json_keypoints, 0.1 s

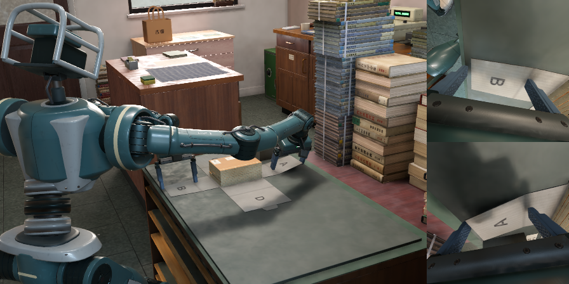R 570 -523 31, 30 31 -90, -69 73 2, 110. L 326 -200 25, -23 -22 -95, 68 -73 0, 110. Base. Camera -1055 -912 726, 87 36 -34, 37 -93 -5
{"right": {"points": [534.0, -561.0, 139.4, 614.7, -570.7, 29.8, 525.3, -476.3, 32.8]}, "left": {"points": [354.0, -173.8, 138.7, 370.3, -247.1, 25.0, 281.7, -152.7, 25.1]}, "base": [0.0, 0.0, 0.000]}

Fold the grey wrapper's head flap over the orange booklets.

{"right": {"points": [533.6, -560.2, 138.4, 614.2, -569.8, 28.8, 524.8, -475.5, 31.8]}, "left": {"points": [355.9, -175.9, 130.9, 370.2, -246.8, 15.1, 281.4, -152.0, 19.1]}, "base": [-0.2, 0.0, 0.000]}
